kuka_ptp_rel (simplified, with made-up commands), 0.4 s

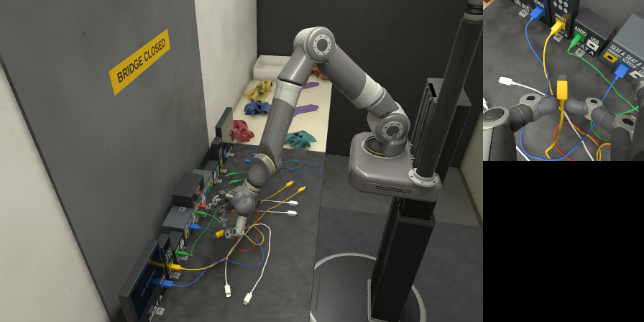R joints -12 40 29 119 58 -19 31, 553 368 123, 44 34 -83, 60 -80 0, 8, tips 0 -18 159, 30 105 171, 0 13 160, -30 105 171. Torso joints 868. Camera 225 1206 1047, 24 -78 -58, -96 -27 -3

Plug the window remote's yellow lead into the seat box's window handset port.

PTP_REL {A1 -8.37, A2 10.14, A3 -4.18, A4 -7.68, A5 12.27, A6 -26.55, A7 25.08}
GRIP(0.0)
SET_thumb({thumb_x 0.0, thumb_y 2.1, thumb_z -1.9})
SET_index({index_x 0.0, index_y -1.1, index_z 0.2})
SET_middle({middle_x 0.0, middle_y -3.0, middle_z -3.0})
SET_ring({ring_x 0.0, ring_y -1.7, ring_z 1.0})
